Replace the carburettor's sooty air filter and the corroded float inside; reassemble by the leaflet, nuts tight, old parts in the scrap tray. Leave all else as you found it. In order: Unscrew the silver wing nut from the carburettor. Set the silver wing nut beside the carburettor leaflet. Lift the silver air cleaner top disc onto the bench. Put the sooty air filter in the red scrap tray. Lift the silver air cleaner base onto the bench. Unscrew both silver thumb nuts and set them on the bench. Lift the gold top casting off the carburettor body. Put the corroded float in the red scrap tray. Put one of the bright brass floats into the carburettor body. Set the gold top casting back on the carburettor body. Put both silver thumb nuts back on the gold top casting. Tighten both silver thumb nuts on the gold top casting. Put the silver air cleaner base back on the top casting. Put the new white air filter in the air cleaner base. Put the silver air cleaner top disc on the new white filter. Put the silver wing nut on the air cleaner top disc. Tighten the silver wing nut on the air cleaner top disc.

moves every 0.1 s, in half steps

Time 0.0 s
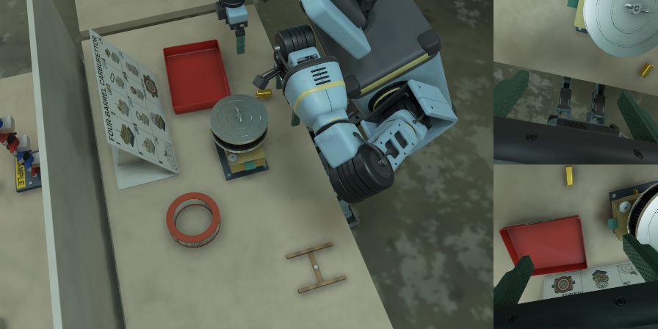C562 R487732477501600500529500404110e490693552 L523728415500600500471500596110e553690347

hold
B498503500
B493510500
B487518500
B483524500
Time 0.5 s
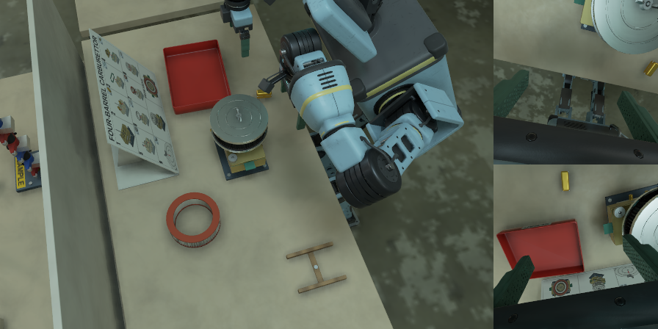C562 R492732473501600500529500404110e494694549 L528728412500600499471501596110e557690344

B483525500
B485522500
B490514500
hold
hold
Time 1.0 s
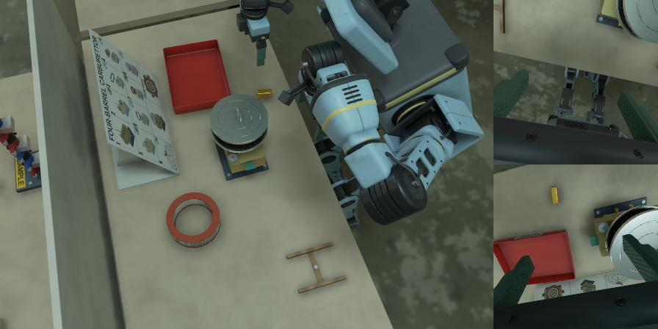C562 R500732466501600500529500404110e504693542 L536728405500600500471500596110e566690337

hold
hold
hold
hold
hold
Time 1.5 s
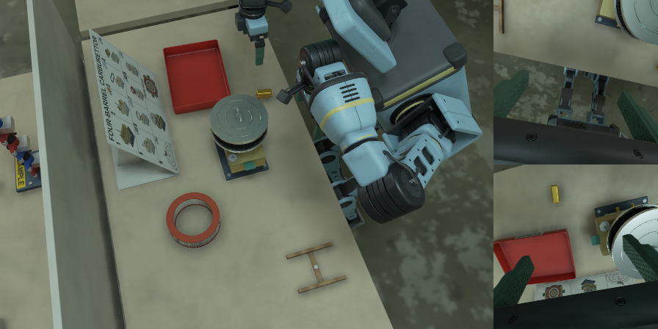C562 R500732467501600500529500404110e503693542 L536728405500600500471500596110e566690337

R495506484500520500460 L486508485500520500480
R491510461500542500460 L474516464500542500500
R487514441500560500460 L463526446500560500500
R485518429500572500463e498478439 L455530437502574501500
R483520425499580502500e501476434 L451532432500582500500e504554471
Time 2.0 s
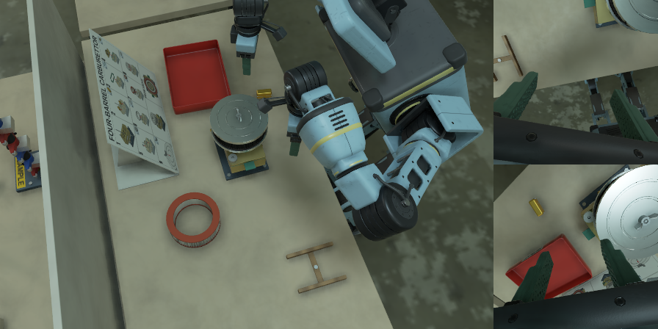C562 R496736453501600500479501402053e502690531 L526734393500600501522499598090e565701332

R485518427499582502500e501480431 L451532432499582502500e505546476
R485518427499582502500e502484430 L448532432499582502500e504544481
R483520425499582502500e506486428 L449532430499584502500e505542484
R483520425497580500500e509490427 L451532432499582502500e507530488
R485516429497574500500 L455528437499576502500e513510489
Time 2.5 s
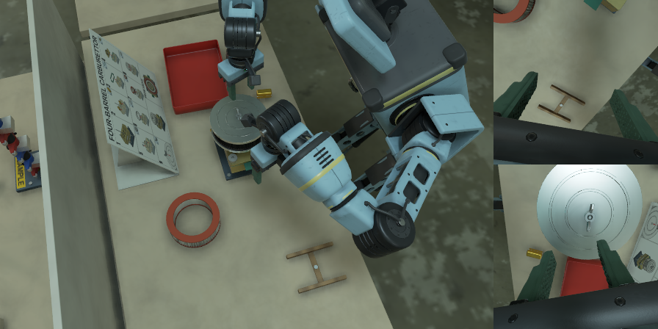C562 R492741432501600500416501445052e503686511 L513743374500600501584499554090e567712326

R489514445499560502500 L464522448497562500500e511492496
R493510462499542502500 L474516464499544502500e510490497
R496506482500522500500 L487508483499522502500
L495502496
hold
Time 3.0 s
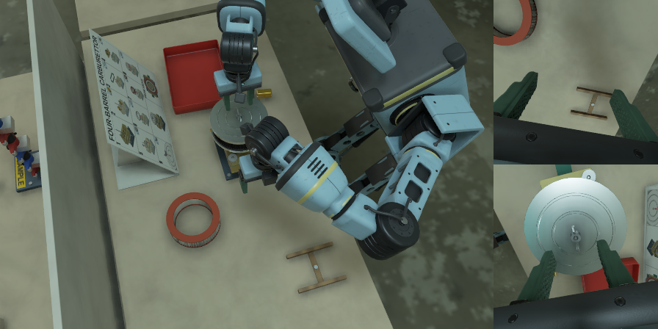C562 R491743425500600501405500470052e505686501 L508746368500600500596500529090e568712326

L500498500500500500500
hold
L500500500
R500500500499504502500
R500502500499522502500
